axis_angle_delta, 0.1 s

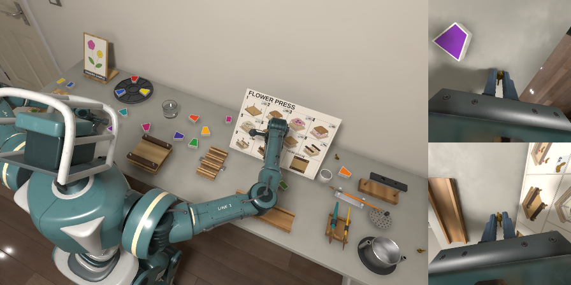R 563 -417 115, 1 0 -100, 97 25 1, 14. L 373 374 20, -1 1 -100, -99 -15 1, 14. Base. Camera -145 -450 1046, 58 23 -78, 42 -91 4

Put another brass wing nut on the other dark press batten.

right position: -1.4 5.7 0.0; rotation: -0.01 0.00 1.00 3.6; gripper: 0.0
left position: -0.4 0.5 3.0; rotation: -0.08 0.03 1.00 7.0; gripper: 0.0
base: 0.0 0.0 0.0
